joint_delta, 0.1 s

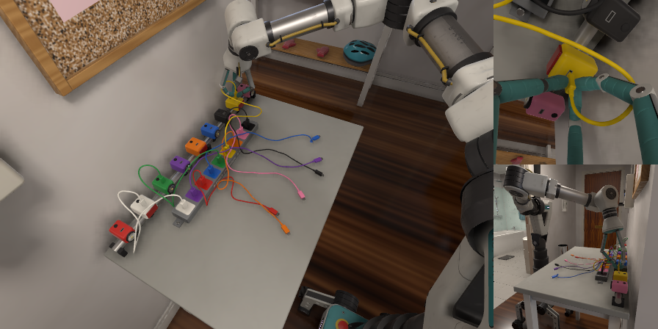R joints 118 55 -123 94 83 -69 38, 705 -450 99, 27 -19 -95, 96 5 26, 2, tips 0 -15 198, 5 0 199, -2 0 199. Torso joints 277. Base. Camera 277 201 681, 32 -53 -79, -88 -47 -4

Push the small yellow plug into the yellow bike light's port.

R487504517498490493499526t500519493i471486485m528485485 T498 B500500500
